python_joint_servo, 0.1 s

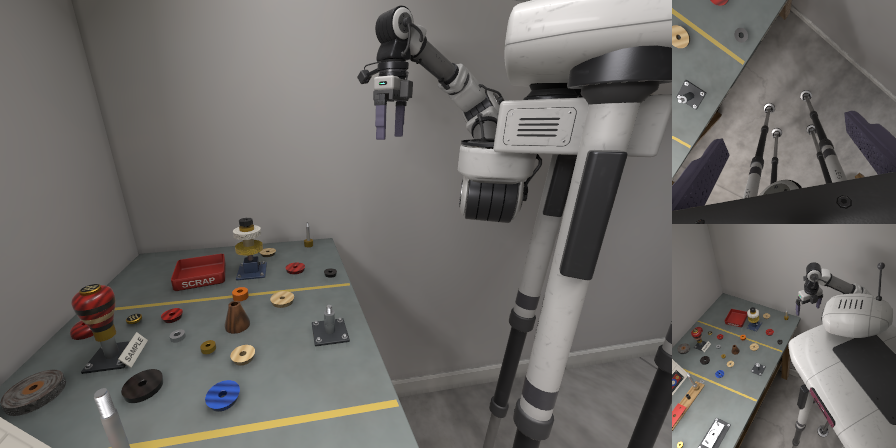R joints 82 113 -39 120 -40 115 -119, 480 -53 382, 0 0 -100, 0 -100 0, 110. Torso joints 635. Base. Camera 205 675 421, 48 -81 -33, -86 -51 -2
arm.servo_j([1.436, 1.964, -0.684, 2.101, -0.700, 2.009, -2.081])
arm.gripper.move(0.110)
torso.move(0.635)
base.move(0.000, 0.000, 0.000)

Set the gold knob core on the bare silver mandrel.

arm.servo_j([1.439, 1.963, -0.678, 2.102, -0.697, 2.010, -2.081])
base.move(0.016, 0.003, 0.008)
